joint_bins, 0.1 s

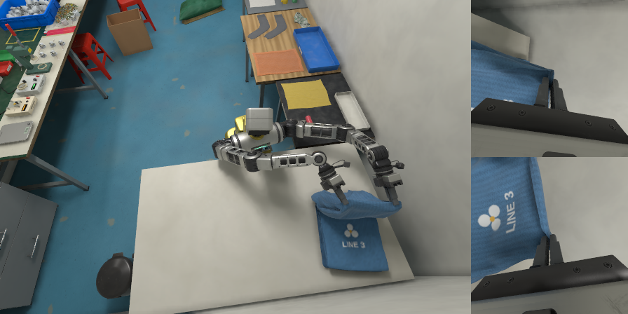R joints 128 -19 -90 42 -111 66 -19, 577 182 1066, 90 21 -38, 41 -15 90, 5. L joints 115 50 -75 67 -106 65 99, 644 373 1065, 91 -2 -42, 42 -14 90, 6. Torso joints 130. Base. Camera 709 -298 1981, -47 11 -88, 31 95 -4

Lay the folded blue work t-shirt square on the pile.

127 129 127 129 126 125 129 10 127 126 127 127 125 125 130 12 128 128 128 128
